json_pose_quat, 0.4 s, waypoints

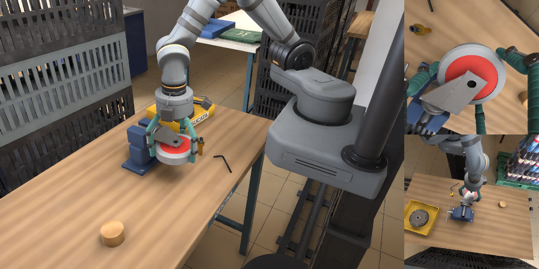R 410 190 111, 0 0 -100, -98 22 0, 124. Base. Camera -8 778 649, 41 -73 -55, -86 -50 2
{"arm": {"position": [0.410, 0.190, 0.111], "rotation": [0.000, 0.624, -0.781, 0.001], "gripper": 0.124}, "base": [0.000, 0.000, 0.000]}

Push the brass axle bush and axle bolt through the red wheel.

{"arm": {"position": [0.410, 0.191, 0.118], "rotation": [0.000, 0.625, -0.781, 0.001], "gripper": 0.128}}
